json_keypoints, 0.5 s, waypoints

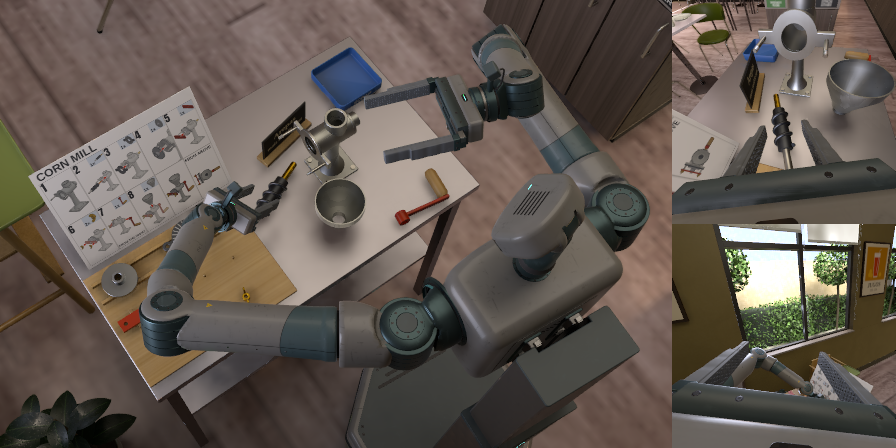R 374 130 681, 28 96 -9, 92 -29 -27, 128. L 620 265 97, 29 -68 -67, -90 -43 5, 64. Camera -208 607 1920, 34 -23 -91, -50 -87 4
{"right": {"points": [340.6, 15.4, 691.4, 305.7, 151.7, 700.7, 441.7, 108.8, 660.9]}, "left": {"points": [585.1, 346.1, 178.1, 581.7, 246.3, 99.3, 657.5, 282.8, 94.9]}}

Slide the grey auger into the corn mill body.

{"right": {"points": [341.1, 15.3, 691.1, 306.2, 151.6, 700.6, 442.2, 108.7, 660.8]}, "left": {"points": [587.4, 323.9, 100.9, 596.0, 224.8, 21.7, 669.0, 266.7, 22.0]}}
